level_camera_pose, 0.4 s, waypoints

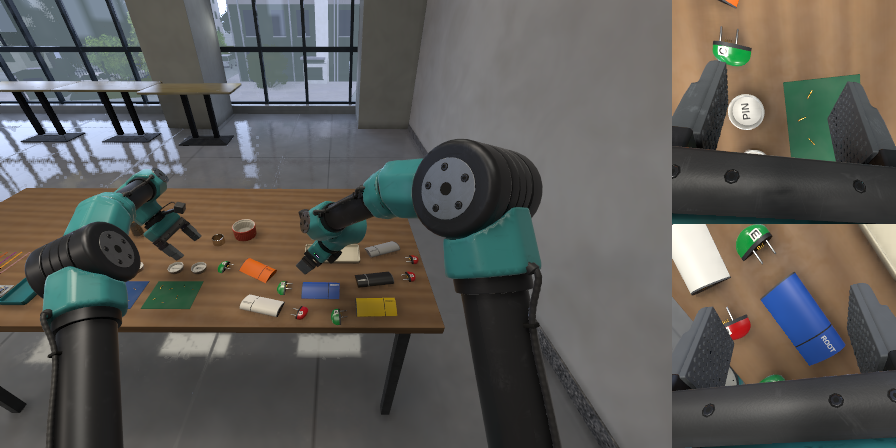R -69 567 607, -49 82 30, 49 -2 87, 84. L -451 563 655, 60 79 -9, -25 8 -96, 74. Camera 716, 0 59 81, 100 0 0
R483642402451582530549498587084 L387641414560579491475508404074

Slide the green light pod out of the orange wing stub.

done
